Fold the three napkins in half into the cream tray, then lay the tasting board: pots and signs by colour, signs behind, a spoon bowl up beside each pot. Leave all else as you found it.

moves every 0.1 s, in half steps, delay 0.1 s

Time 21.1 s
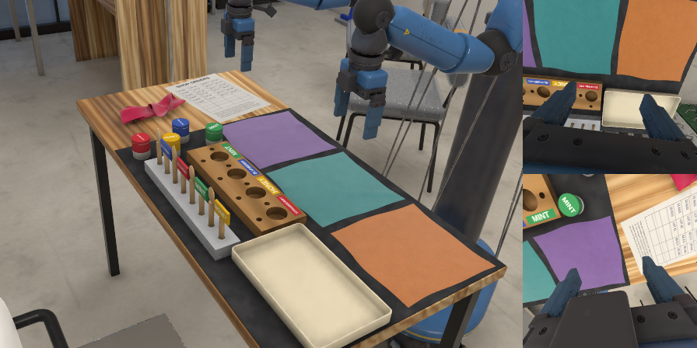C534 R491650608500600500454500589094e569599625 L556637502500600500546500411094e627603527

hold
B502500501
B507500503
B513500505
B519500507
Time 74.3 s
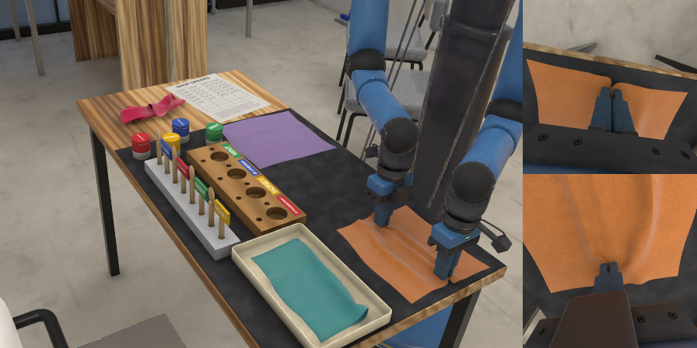C534 R580698499500600499415500447002e573635579 L605698459500600500415500447006e647638527

R500470500500498503500 L501470502500500503500
R500466500500500503500 L500468500
R498468501498500504500 L500468500498500504500
R500480500 L500480500
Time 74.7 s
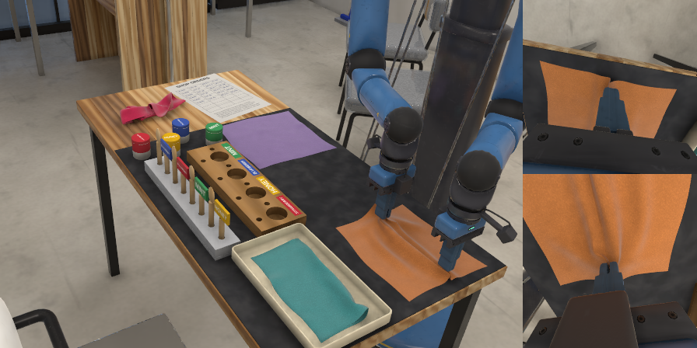C534 R580691499499600499415498447002e573635579 L605691459499600499415499447000e647638527

L500494500
R500500500
R500500500 L500500500
L500500500500500500506
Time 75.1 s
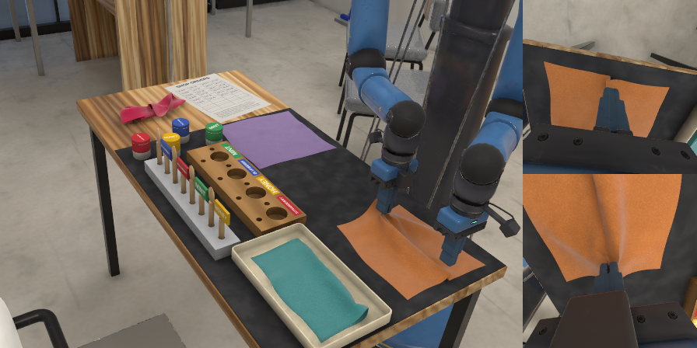C534 R580689499497600498415497447002e573635580 L605689459497600498415497447000e647638528

hold
L500500503500500500510
L499502506502500499500
L499502508502500496517
L498504507
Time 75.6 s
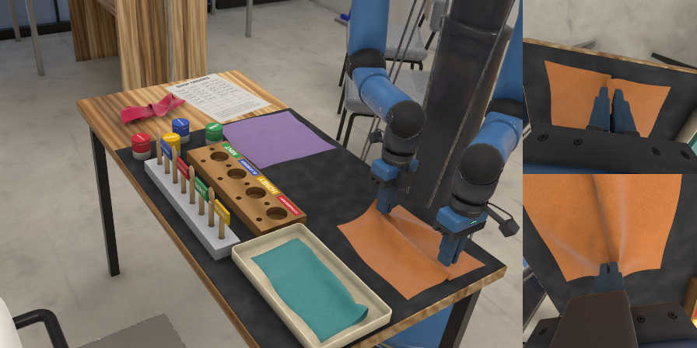C534 R580689499497600498415497447002e573635580 L605689459498600499415498447016e647638528

L498506507502500499508
L499506508502500499500
L498506507
L499508506
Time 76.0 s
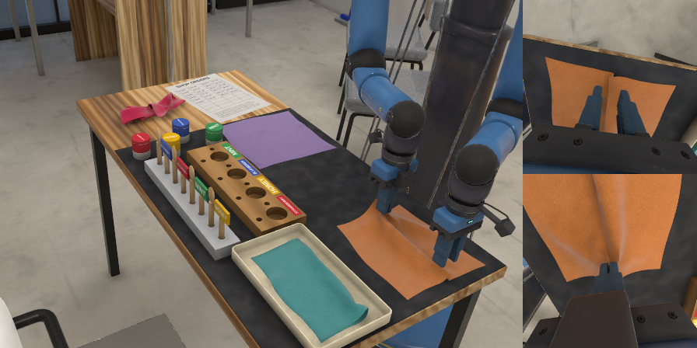C534 R580689499497600499415497447002e573635580 L604690461500600500415500447025e647638528

L500510503
L500510503
L500512503
L498514501
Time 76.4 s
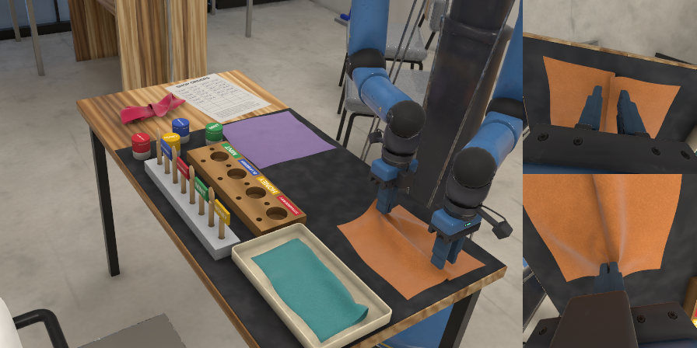C534 R580689499497600499415497447002e573635580 L604692462500600500415500447025e648638529

L498514501
L500516500
L500518500
L500514500
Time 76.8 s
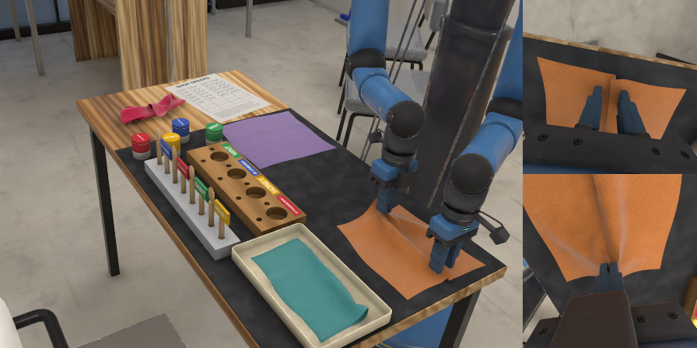C534 R580689499497600498415497447002e573635580 L604696462500600500415500447025e648638529

L500508500
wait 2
L500500500
hold
L500502500
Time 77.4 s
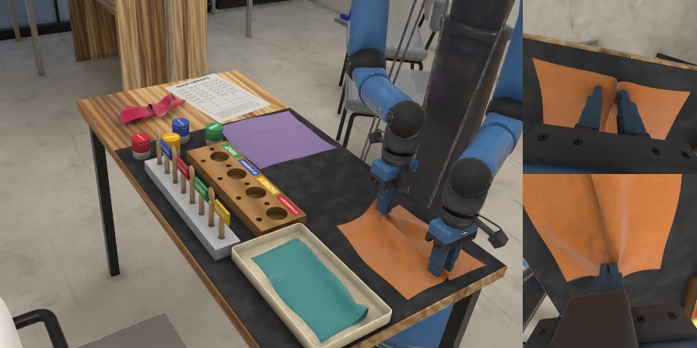C534 R580689499497600499415497447002e573635580 L604698462500600500415500447025e648638529

L500504500
L500504500
L500504500
L500504500
